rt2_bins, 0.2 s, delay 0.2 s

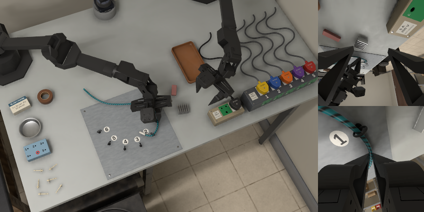R 572 -40 22, 44 8 -89, 40 87 28, 5. L 590 144 90, 11 -48 -87, 98 18 3, 66. Camera 1040 -347 1359, -35 23 -91, 46 88 5

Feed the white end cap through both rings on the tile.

0 128 128 125 129 128 126 255 128 128 128 128 128 128 1
